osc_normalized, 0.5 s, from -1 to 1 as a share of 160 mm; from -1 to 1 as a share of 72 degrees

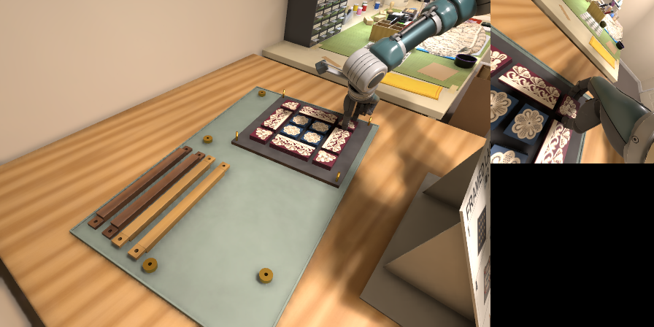R 363 -402 37, 1 2 -100, -21 -98 -3, 44, tips 15 18 124, 24 77 126, 6 77 125, -10 43 56, -22 42 50. Base. Camera 407 396 522, 23 -71 -66, -94 -34 3

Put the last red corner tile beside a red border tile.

[0.099, 0.082, 0.210, 0.003, 0.000, 0.044, -0.08, 0.000, -0.032, 0.000, 0.001, 0.026, 0.001, 0.000, 0.023, 0.002, 0.002, 0.001, 0.007, 0.000, 0.000, 0.000, 0.000, 0.000, 0.000]
